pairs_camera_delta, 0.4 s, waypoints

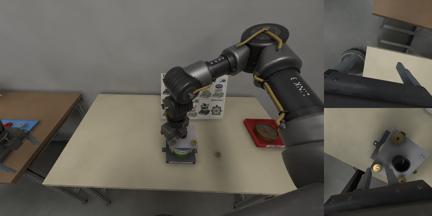R 51 138 563, 0 72 70, 74 -46 48, 38. L -563 195 528, 0 72 70, 5 -69 72, 110. Base. Camera 1519, 0 -72 -69

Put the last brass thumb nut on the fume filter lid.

R: position x=+78 y=-28 z=-22 rotation rx=+0.1 ry=-25.4 rz=-24.6 | L: position x=+0 y=+0 z=-1 | base forward=+0 left=+0 turn_left=+0.0
